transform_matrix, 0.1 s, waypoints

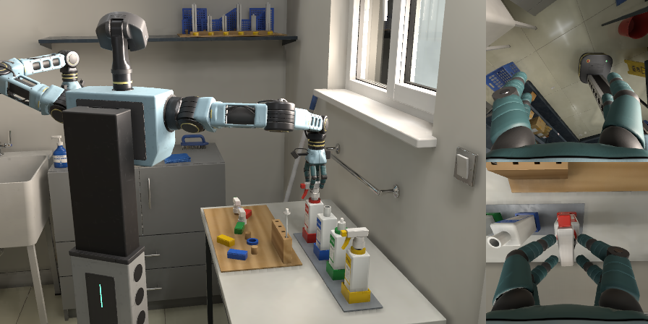R 372 -576 229, 0 0 -100, 88 47 0, 29, tips 19 -23 130, 19 23 131, -19 22 130, -19 -22 130. L 341 410 436, 0 0 -100, 0 -100 0, 112, tips 19 66 131, 19 -66 131, -19 -66 131, -19 66 131. Base. Camera -1424 -888 840, 91 30 -28, 31 -95 0
right matrix: -0.468 0.884 -0.002 0.372 0.884 0.468 0.004 -0.576 0.005 0.000 -1.000 0.229; gripper: 0.029; thumb: 0.019 -0.023 0.130; index: 0.019 0.023 0.131; middle: -0.019 0.022 0.130; ring: -0.019 -0.022 0.130
left matrix: 1.000 0.000 -0.002 0.341 0.000 -1.000 0.000 0.410 -0.002 0.000 -1.000 0.436; gripper: 0.112; thumb: 0.019 0.066 0.131; index: 0.019 -0.066 0.131; middle: -0.019 -0.066 0.131; ring: -0.019 0.066 0.131
base: 0.000 0.000 0.000

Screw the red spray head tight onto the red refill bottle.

right matrix: -0.665 0.747 -0.005 0.372 0.747 0.665 0.004 -0.576 0.007 -0.001 -1.000 0.251; gripper: 0.031; thumb: 0.019 -0.024 0.131; index: 0.019 0.024 0.131; middle: -0.019 0.024 0.131; ring: -0.019 -0.024 0.131
left matrix: 1.000 0.000 -0.001 0.341 0.000 -1.000 -0.001 0.410 -0.001 0.001 -1.000 0.436
